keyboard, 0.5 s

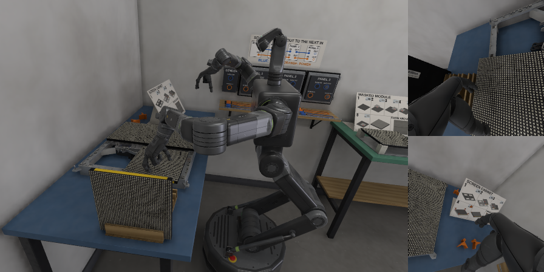R 25 324 1315, 1 100 0, -80 1 60, 94, tips 14 -7 124, 24 101 126, 6 102 126, -10 40 66, -22 39 59. L -156 534 784, 25 96 11, 81 -28 52, 84, tips 15 3 124, 24 -96 126, 6 -96 125, -10 -40 66, -21 -39 60. Base. Camera 651, 3 44 90, 100 -7 0

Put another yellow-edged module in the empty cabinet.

L> d20 f3 w12 k2 e21 j2
